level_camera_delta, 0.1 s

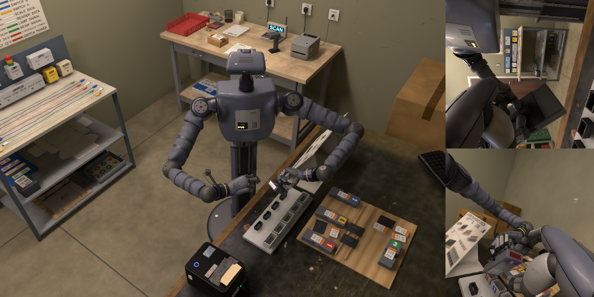R 80 1231 1157, 58 67 47, 75 -66 2, 45, tips 15 17 124, 24 77 125, 6 77 125, -10 40 66, -22 39 60. L 222 1314 1219, -72 64 -28, 51 21 -83, 3, tips 18 -33 107, 18 -58 109, 6 -45 63, -10 -43 56, -22 -41 51. Base. Camera 2362, -3 66 75, 100 4 0

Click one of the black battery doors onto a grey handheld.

R555504503488484486501t500499500i500500500m500500500r500500500l500500500 L501499500500500500497t501483490i504517488m500500501r500500500l501501500 B500500500
